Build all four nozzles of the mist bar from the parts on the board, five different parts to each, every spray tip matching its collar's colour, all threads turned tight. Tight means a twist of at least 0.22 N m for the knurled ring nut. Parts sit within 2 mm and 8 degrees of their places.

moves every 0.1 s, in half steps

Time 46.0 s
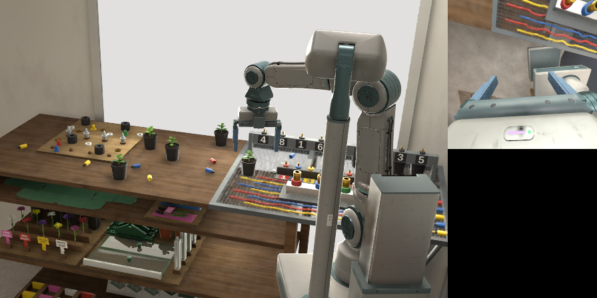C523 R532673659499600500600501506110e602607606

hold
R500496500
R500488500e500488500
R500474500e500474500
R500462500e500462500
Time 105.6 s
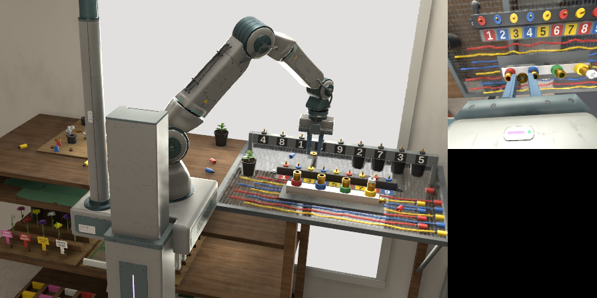C523 R587697710500600500597500476023e528591667

R605500454
R605500454
R604502456
R606502457
R604504456
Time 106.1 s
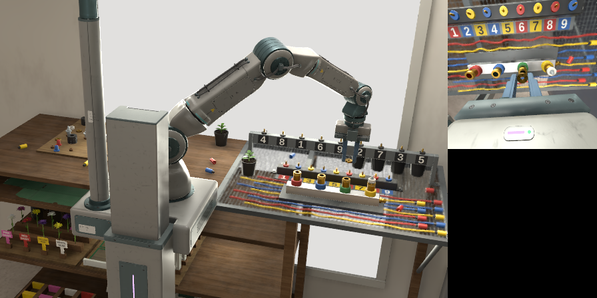C523 R612697700499600500597501477023e542606663

R597510460
R572520469
R543526482
R520518493
hold
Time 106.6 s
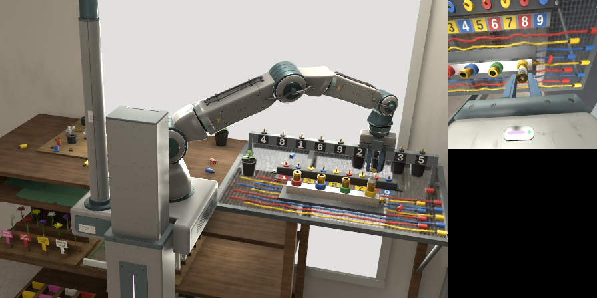C523 R631702692500600501597500477023e552621662

hold
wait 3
R499498502
hold
hold
hold
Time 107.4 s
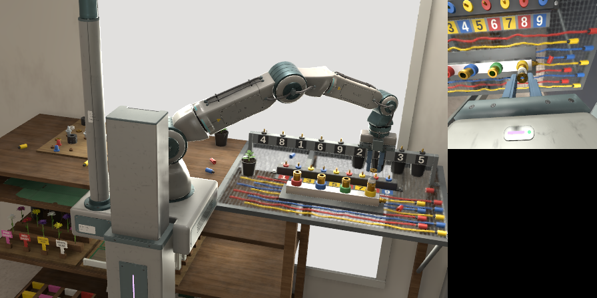C523 R631702692500600501597500477023e552621663

R498510499
R497520497
R499526497
R499524497
R500522500
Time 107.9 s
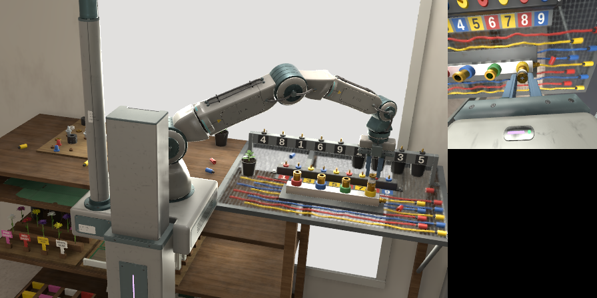C523 R631707692500600501597500477023e552622662

R500520500
R500512500
hold
hold
R500504500499500502511
hold
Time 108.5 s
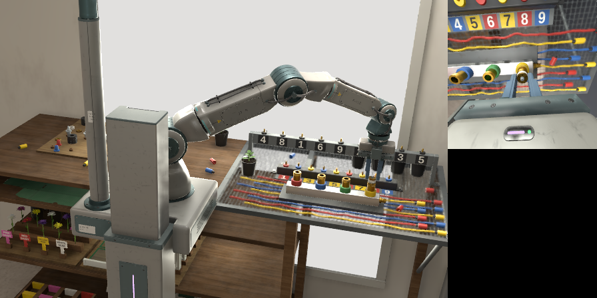C523 R631709692500600500597500477028e553624663

hold
hold
hold
hold
R500480500
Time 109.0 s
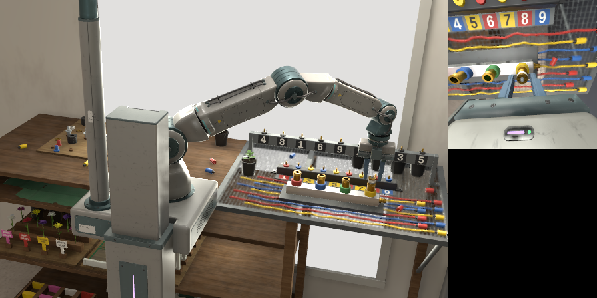C523 R631709692499600500597501477034e553624663

R495458502
R473438513
R447438527e463428497
R425454540e453420499
R409478547e448424506
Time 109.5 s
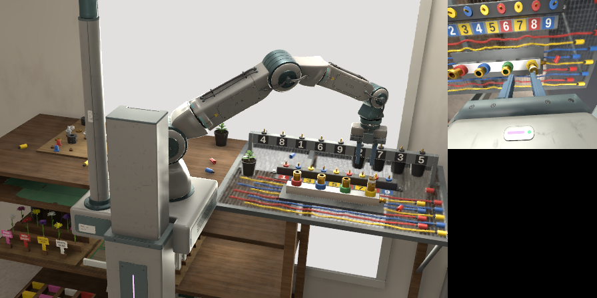C523 R622696697500600500597500477034e546610662

R403494553500500500500e448434514
R401496552e448442514
R402498550
R402498550
R401500552
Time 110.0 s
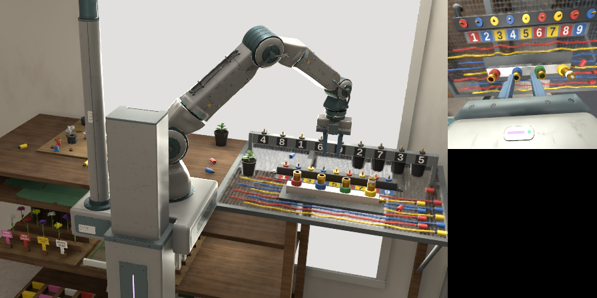C523 R598696709500600500597500477034e532595667

R401498552
R402498550
R402498550
R402500550
R402500550
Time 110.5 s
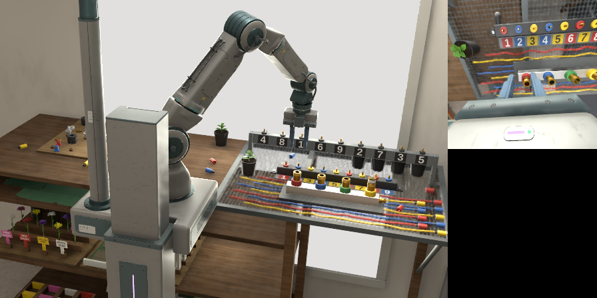C523 R572695722500600500597500476034e520586672

R402500550
R401498552
R401498552
R402500550e467488520
R402500550
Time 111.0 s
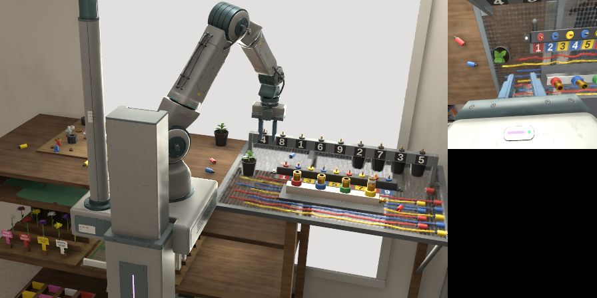C523 R544695737500600500597500476034e509582678

R404500551
R401500552
R401498552
R402500550
R402500550
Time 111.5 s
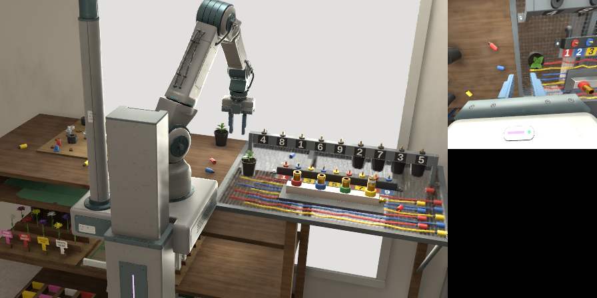C523 R518695750500600500597500476034e499581686

R404500551
R409500549
R428500539
R450500526
R474500512
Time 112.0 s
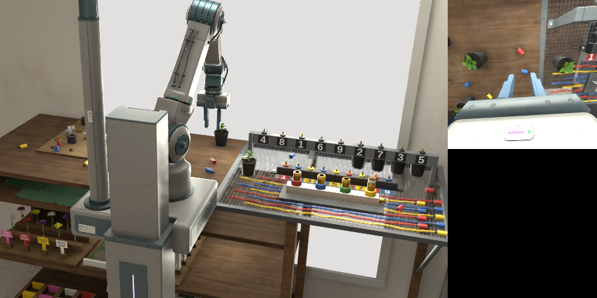C523 R497695761500600500597500476034e492582693

hold
hold
hold
R500500500501500498500
hold
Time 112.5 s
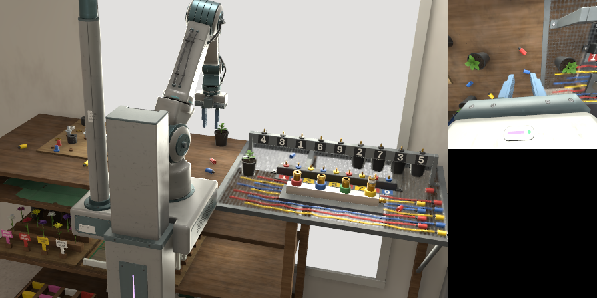C523 R496696761500600500597500476034e491582693

R500500500500500500500 B498500504
B496500511
B493500521
R498498499 B489500530
B486499538
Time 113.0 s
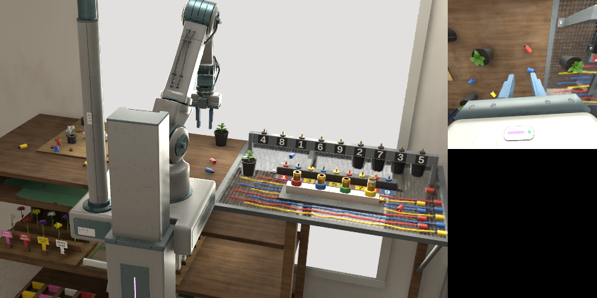C523 R489696760500600500598500481034e488582692

R498498499 B483499546
R498500499 B481499552
B478499557
B476499563
B474498570
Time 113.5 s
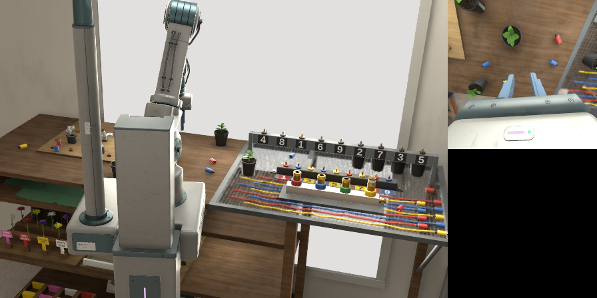C523 R462696752500600500600500500034e474582685

R498500499 B472498575
B471498579
B470498580
B469497584
B468497586
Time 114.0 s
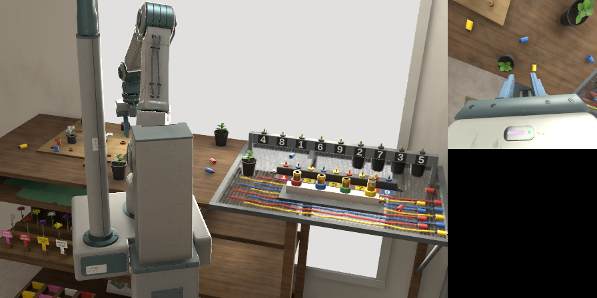C523 R426696731500600500596500529034e457582671

B467497586
B468497584
B468497584
B469497583
B470497580
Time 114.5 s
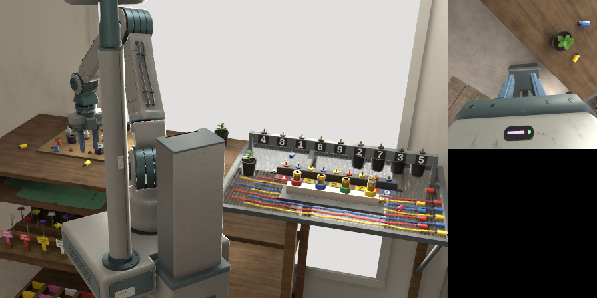C523 R395696698500600500582500557034e443582650

B471497576
B473498571
B475498565
B477498561
B479498556
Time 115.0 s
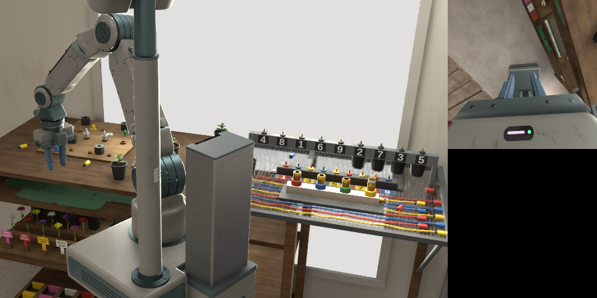C523 R379696664500600500565500576034e438582630

B481498549
R501500503 B484499541
B487499534
B491499526
B494499520
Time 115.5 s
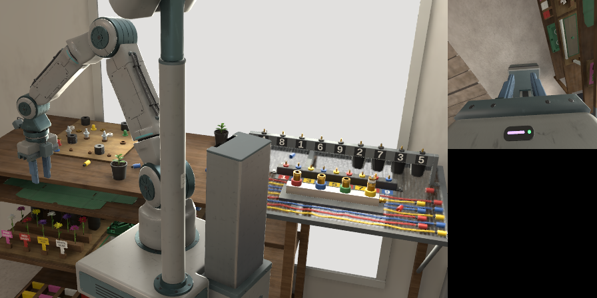C523 R374695644500600500553500585034e437582619

B497499511
R501500503 B502499508
B512499515
B526500531
R496502500 B540501550
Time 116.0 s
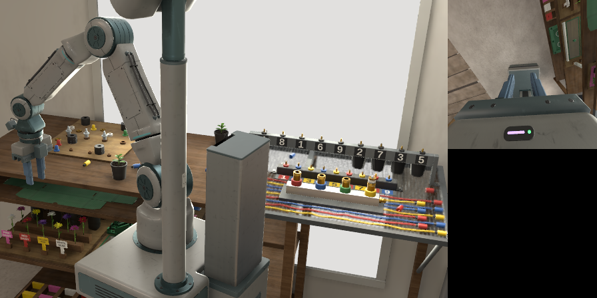C523 R369695642500600500550500587034e432582619

R494502498 B551503565
B559504571
R499500497 B563505575
B564505575
B562505572
